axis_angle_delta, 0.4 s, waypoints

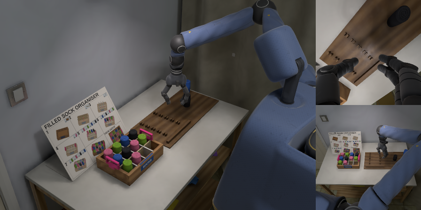R 781 -241 925, 0 0 -100, -58 -81 0, 54, tips 0 -39 177, 15 38 178, -15 38 178. Base. Camera -331 873 1960, 62 -55 -56, -66 -75 0

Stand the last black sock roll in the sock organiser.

position: 6.1 -15.6 -1.9; gripper: 5.4; thumb: 0.0 -0.1 0.0; index: 0.0 0.0 0.0; middle: 0.0 0.0 0.0
base: 0.0 0.0 0.0
